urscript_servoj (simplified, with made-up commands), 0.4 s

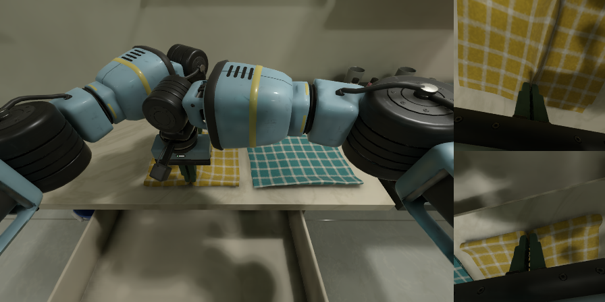R joints 128 -3 -96 75 92 -85 79, 519 88 826, 7 -1 -100, 1 100 -1, 4. L joints 121 6 -83 44 -96 93 -141, 674 87 826, -1 -1 -100, -1 100 -1, 2. Torso joints 300. Base. Head 0 45. Camera 228 0 1203, 71 0 -71, 0 -100 0
right: servoj([2.2424, -0.0564, -1.6771, 1.3115, 1.6097, -1.4772, 1.3737])
right: rq_move(246)
left: servoj([2.1193, 0.0967, -1.4527, 0.7691, -1.6748, 1.6199, -2.4680])
left: rq_move(250)
set_torso([0.300])
set_base([0.000, 0.000, 0.0000])
set_head([-0.0002, 0.7842])

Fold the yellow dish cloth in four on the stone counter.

right: servoj([2.2778, -0.0559, -1.6386, 1.3064, 1.6353, -1.5222, 1.3670])
left: servoj([2.1611, 0.0939, -1.4397, 0.7620, -1.6588, 1.6607, -2.4712])
left: rq_move(248)
set_base([0.000, 0.000, -0.0001])
